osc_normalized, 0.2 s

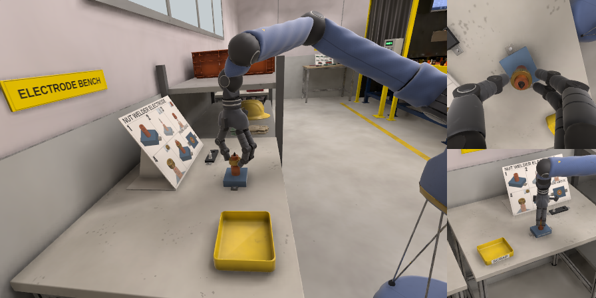R 840 -119 89, 0 1 -100, -80 61 0, 48, tips 0 -36 176, 15 35 177, -15 35 178. Base. Camera 813 608 425, 8 -92 -38, -100 -6 -8

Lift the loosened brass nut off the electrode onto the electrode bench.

[0.003, -0.001, -0.001, 0.007, -0.007, -0.579, 0.36, 0.000, 0.000, 0.000, 0.000, 0.000, 0.000, 0.000, 0.000, 0.000, 0.000, 0.000, 0.000]
